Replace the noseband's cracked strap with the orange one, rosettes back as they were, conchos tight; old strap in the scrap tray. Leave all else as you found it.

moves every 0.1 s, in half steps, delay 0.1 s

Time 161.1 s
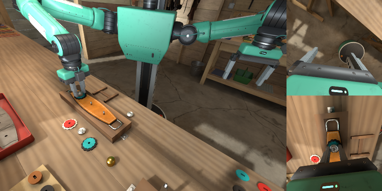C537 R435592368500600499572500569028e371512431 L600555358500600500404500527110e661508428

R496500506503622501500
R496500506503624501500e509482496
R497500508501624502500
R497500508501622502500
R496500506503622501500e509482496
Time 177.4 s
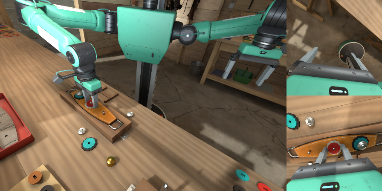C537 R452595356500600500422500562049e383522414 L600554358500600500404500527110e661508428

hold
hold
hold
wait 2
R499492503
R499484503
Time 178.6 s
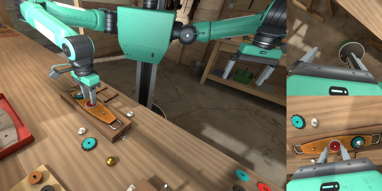C537 R452589353500600500419500559040e383519415 L600554358500600500404500527110e661508428

R494494411500464500500
R494508407498460501500
R495522415498460501500
R494534437498460501500
R497542462498462501500
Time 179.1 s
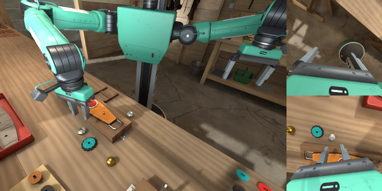C537 R451590331500600501404500529040e394523406 L600555358500600500404500527110e661508428

R497538484497468499500
R498526496499476498500
R498510501500488500500
hold
hold
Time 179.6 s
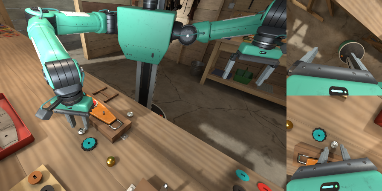C537 R450598327500600500400500508040e398529403 L599554358500600500404500527110e661508428

hold
hold
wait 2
R499506503
R497514503
R497522503
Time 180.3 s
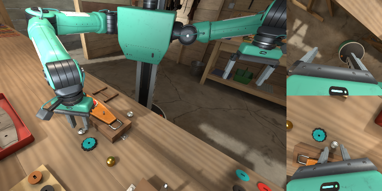C537 R450599327500600500400500508040e398530403 L600554358500600500404500527110e661508428

R496526502
R499524503
R499516503
R499508503
R499504503
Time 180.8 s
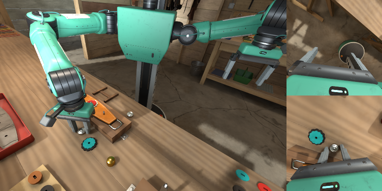C537 R450605327500600500400500508040e398532402 L600554358500600500404500527110e661508428

R499502503
hold
R499498503500500500460
hold
hold
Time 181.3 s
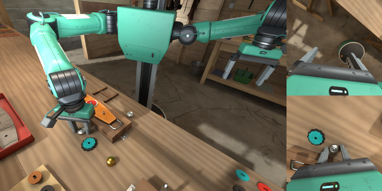C537 R450605327500600500400500508030e398533402 L600554358500600500404500527110e661508428

hold
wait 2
R499488503
R499476503497498499500
R499464503497490499500
R499452507500482500500
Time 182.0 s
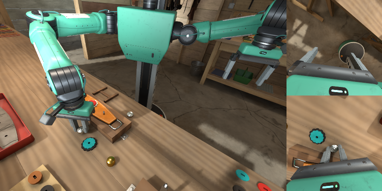C537 R450602327500600499400500507027e398532403 L600554358500600500404500527110e661508428

R502428519502470499500e494462507
R503412536500460500500e483448516
R504424568500458500500
R505450596500458500500
R506476598502456499500
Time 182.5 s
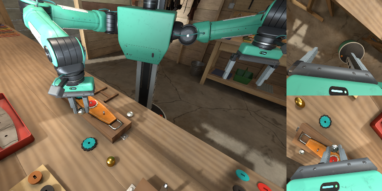C537 R451585338500600499403500476027e393522407 L600555358500600500404500527110e661508428

R507494585502458499500
R507506560502466499500
R503508538502476499500
R500506520502486499500
hold
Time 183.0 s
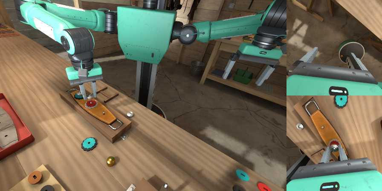C537 R453584354500600500415500447027e383521414 L600554358500600500404500527110e661508428

R499498503
hold
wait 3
R499498503498500501500
hold
hold
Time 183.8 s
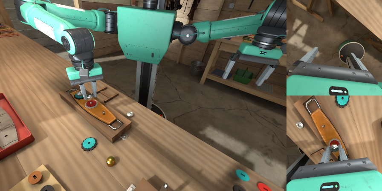C537 R453584354500600500415500447027e383521415 L600554358500600500404500527110e661508428

hold
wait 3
R494510507500488500500
R491520510500478500500
R491524510500480500500
R494522507500486500500
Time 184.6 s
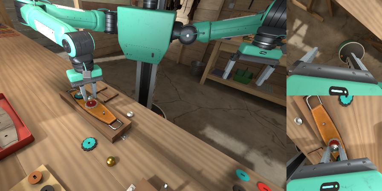C537 R452588355500600500422500438027e382523415 L600554358500600500404500527110e661508428

R498518505
R499514503
R499510503
R499508503
R499504503
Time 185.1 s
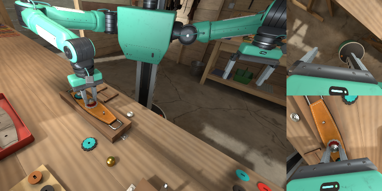C537 R452592356500600500424500435027e382525415 L600554358500600500404500527110e661508428

R499504503
hold
hold
R498502501500548500500e502494499
R498502501500598500500
R498502501500622500500
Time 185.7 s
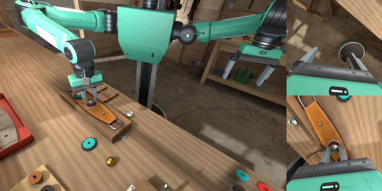C537 R452592356500600500411500454027e382525415 L600554358500600500404500527110e661508428

R498502501500624500500e504490498
R496502502500624500500
R496500502500626500500
R496500502500624500500
R496500502501624502500e505486498
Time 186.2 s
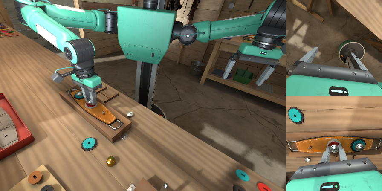C537 R452592356501600500427501569027e382522415 L600555358500600500404500527110e661508428

R496500502501624502500
R495500502501624502500
R495500502501624502500e507488497
R495500502501626502500
R495500504501626502500
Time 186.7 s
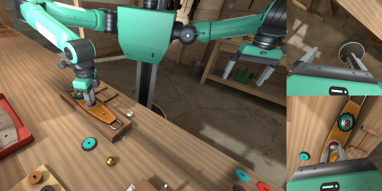C537 R452592355500600499531500595027e383518415 L600555358500600500404500527110e661508428

R495500504501624502500e509484496
R495500504503624501500
R495500504503624501500
R495500504501624502500e506484499
R496500506501624502500
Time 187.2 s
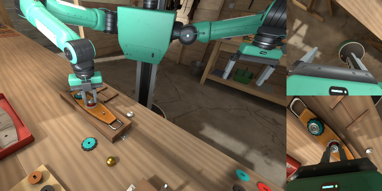C537 R452592355500600500597500525027e384515415 L600555358500600500404500527110e661508428

R496500506501624502500
R496500506501624502500e510480498
R496500506501624502500
R496500506503624501500
R498500505503624501500e514478496
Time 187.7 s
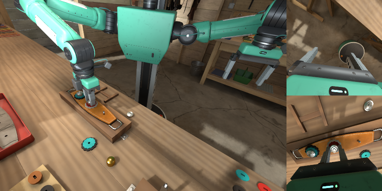C537 R452592355500600499564499424027e386510415 L600554358500600500404500527110e661508428

R498500505503624501500
R498500505501624502500
R497500503501616502510
R497500503502574499508
hold
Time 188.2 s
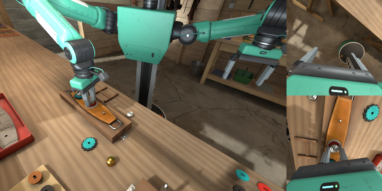C537 R451592355500600500461500408035e388504415 L600555358500600500404500527110e661508428

R499498503500504500500
hold
hold
hold
hold
R499498503500450500500
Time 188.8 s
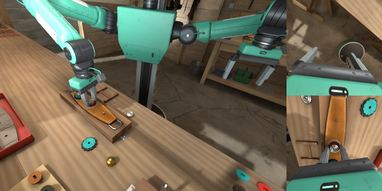C537 R452592356500600500459500409035e389504415 L600554358500600500404500527110e661508428

R499498503500400500500e495516498
R499500503500378500500
R498498501499378498500
R499498503499378498500
R499498503500378500500
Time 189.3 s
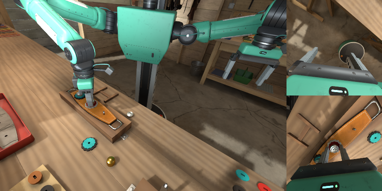C537 R452592356500600500537500407035e387508415 L600554358500600500404500527110e661508428

R499500503500378500500e497518497
R498500501499378498500
R499498503499376498500
R499498503500376500500e497516497
R499498503500378500500
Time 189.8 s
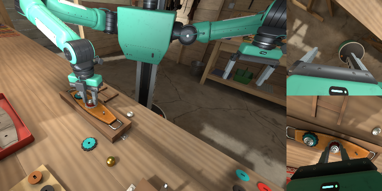C537 R452592355500600500600500493035e385514415 L600554358500600500404500527110e661508428

R499498503499378498500
R499500503499378498500e496516500
R498498501499378498500
R499498503500378500500
R499498503500376500500
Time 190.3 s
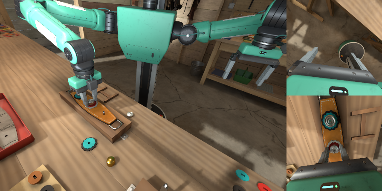C537 R452592355500600500550500587035e383517415 L600554358500600500404500527110e661508428

R499498503499376498500e499512498
R499498503499378498500
R499498503500378500500
R499500503500378500500
R499500503500378500500e499510498
